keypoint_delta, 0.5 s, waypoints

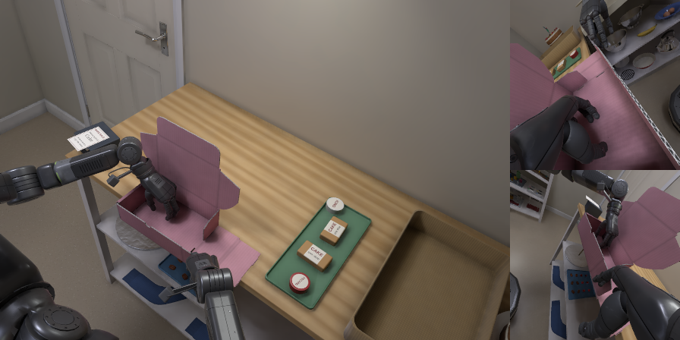R -63 981 560, -3 100 8, -32 -9 94, 78, tips 15 1 124, 23 96 127, 6 94 125, -10 40 66, -21 39 59. L -197 1015 820, 0 100 1, -89 -1 45, 44, tips 15 -18 124, 24 -76 125, 6 -77 125, -10 -40 66, -22 -39 59. Base. Camera 1893, 7 70 71, 100 -9 0

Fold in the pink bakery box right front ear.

R487503571467502529561492508t500511500i500508497m500489500r500500500l500500500 L498516500494496500486501504t500501500i500503501m499502501r500500500l500500500 B500500500
